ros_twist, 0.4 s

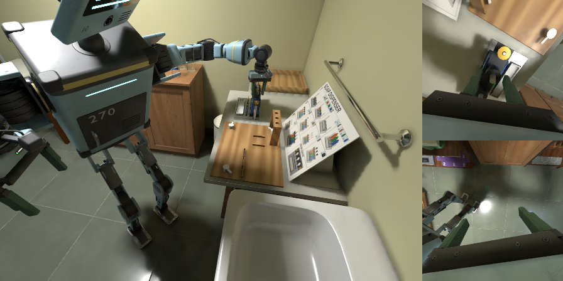R 363 -273 296, 10 12 -99, 75 -66 -1, 110. L 298 690 151, 0 1 -100, -69 -73 0, 46. Base. Camera 823 -210 657, -54 54 -64, 72 70 -1

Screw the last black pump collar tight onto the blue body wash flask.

right_twist: {linear: {x: 0.000, y: 0.000, z: 0.000}, angular: {x: 0.00, y: 0.00, z: 0.00}}
right_gripper: {position: 0.110}
left_twist: {linear: {x: 0.001, y: 0.000, z: -0.003}, angular: {x: -0.01, y: 0.00, z: 0.23}}
left_gripper: {position: 0.046}
cmd_vel: {linear: {x: 0.000, y: 0.000}, angular: {z: 0.000}}
